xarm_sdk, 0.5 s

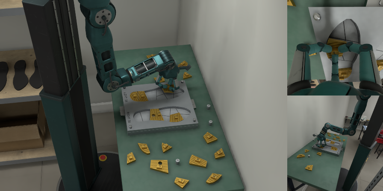R 287 269 39, 0 -1 -100, -5 -100 1, 16, tips 0 -18 136, 16 9 136, -11 6 136. Base. Camera 629 -1075 1339, -24 67 -70, 94 33 0
arm.set_servo_cartesian([286.5, 268.5, 39.3, 179.5, -0.3, -3.0])
arm.set_gripper_position(91)
arm.move_thumb(0.0, -18.2, 136.1)
arm.move_index(15.5, 9.0, 136.1)
arm.move_middle(-10.9, 6.3, 136.0)
base.move(0.0, 0.0, 0.0)

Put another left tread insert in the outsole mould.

arm.set_servo_cartesian([286.1, 269.7, 33.4, 179.6, -0.3, -3.0])
arm.set_gripper_position(7)
arm.move_thumb(0.0, 1.7, 121.0)
arm.move_index(-8.5, -8.1, 112.1)
arm.move_middle(12.1, -6.7, 112.0)
base.move(0.2, 0.0, 0.0)
